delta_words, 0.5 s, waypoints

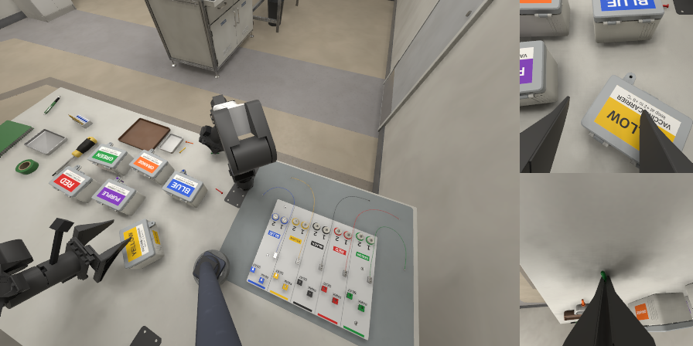R -187 614 440, -63 77 -1, 4 1 -100, 2. L -399 519 98, 36 71 60, 79 12 -61, 75. Camera 627, 0 88 48, 100 0 0

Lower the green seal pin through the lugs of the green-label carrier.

R left 1 away 3 tipaway 1 open 20 L right 0
